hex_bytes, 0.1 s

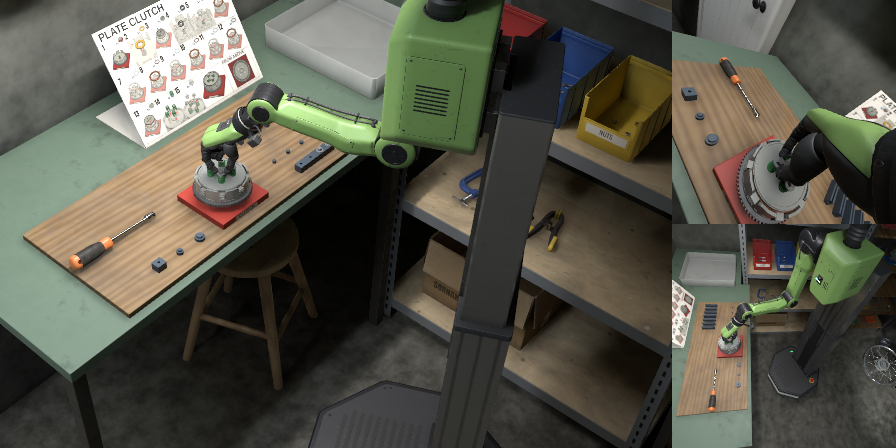R -206 1343 1583, 1 100 4, -98 0 22, 3, tips 11 34 124, 16 60 125, 7 45 75, -10 41 67. Base. Camera 2317, 3 69 73, 100 -4 0

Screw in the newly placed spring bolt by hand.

800800800800800800F1D7F87C48047F783E808800800800800800800800800800
